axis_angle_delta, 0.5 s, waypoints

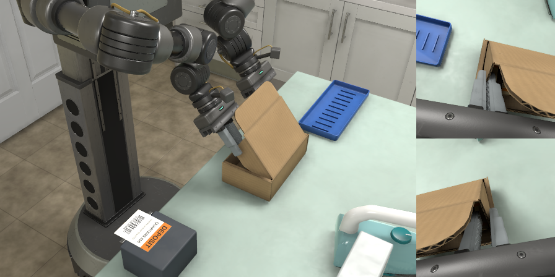R 553 -133 117, 66 4 -75, 7 -100 0, 14. L 540 59 116, 65 5 -76, 7 -100 0, 2. Base. Camera 1031 -893 863, -47 62 -62, 80 60 0

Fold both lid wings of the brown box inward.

right position: -1.9 -3.0 2.3; rotation: 0.16 0.87 0.46 0.1; gripper: 3.4
left position: 0.0 0.0 0.0; rotation: -0.28 -0.96 0.01 0.4; gripper: 0.0
base: 0.0 0.0 0.0
